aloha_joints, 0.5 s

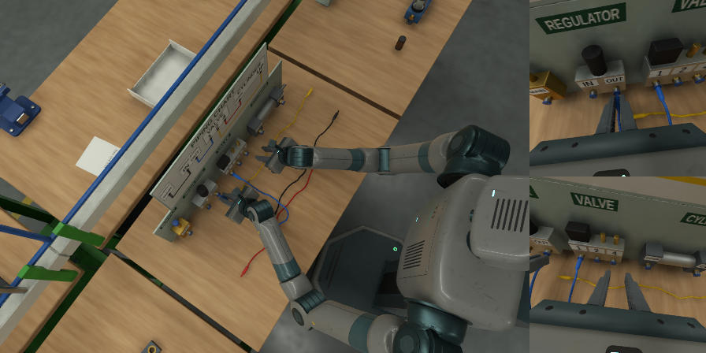R joints 15 13 -23 109 -5 -85 36, 650 -213 118, 62 -13 -77, -20 -98 0, 34. L joints 28 4 -44 82 -2 -63 35, 728 -9 73, 68 -14 -72, -20 -98 0, 11. Torso joints 929. Base. Camera 397 246 1467, 15 -27 -95, -93 -37 -4
[0.497, 0.073, -0.762, 1.440, -0.033, -1.103, 0.615, 0.08, 0.256, 0.222, -0.399, 1.905, -0.095, -1.486, 0.621, 0.26, 0.929, 0.000, 0.000, 0.000]

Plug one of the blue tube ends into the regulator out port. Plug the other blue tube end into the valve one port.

[0.533, 0.053, -0.756, 1.368, -0.019, -1.068, 0.605, 0.04, 0.260, 0.221, -0.399, 1.897, -0.093, -1.483, 0.620, 0.26, 0.929, 0.000, 0.000, 0.000]
